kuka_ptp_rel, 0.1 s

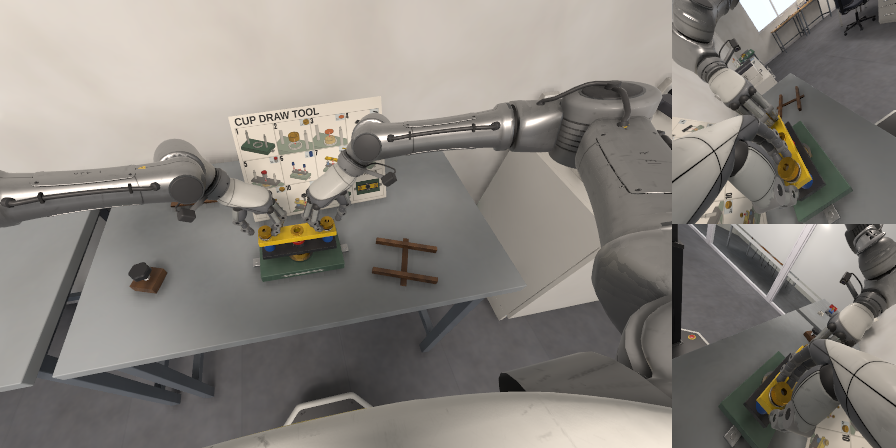R joints 68 51 -80 108 102 -47 -44, 554 -81 992, 1 -1 -100, -23 97 -1, 36, tips 14 24 134, 26 77 135, 7 77 135, -11 44 71. L joints 68 53 -83 113 90 -41 -24, 556 79 994, 0 2 -100, 2 100 2, 38, tips 14 -24 134, 26 -78 136, 7 -80 135, -11 -43 71. Torso joints 864. Base. Camera 130 -15 1554, 59 -12 -80, -20 -98 0

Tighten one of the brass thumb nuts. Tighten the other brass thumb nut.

R: PTP_REL {A1 0.45, A2 -2.62, A3 1.12, A4 -4.12, A5 3.48, A6 -6.98, A7 -9.91}
R: GRIP(35.6)
R: SET_index({index_x 0.2, index_y -0.6, index_z 1.1})
L: PTP_REL {A1 -5.54, A2 -0.73, A3 4.48, A4 2.21, A5 -11.87, A6 -4.41, A7 14.00}
L: GRIP(35.9)
SET_base({forward 0.0, left -0.4, turn_left -0.02})
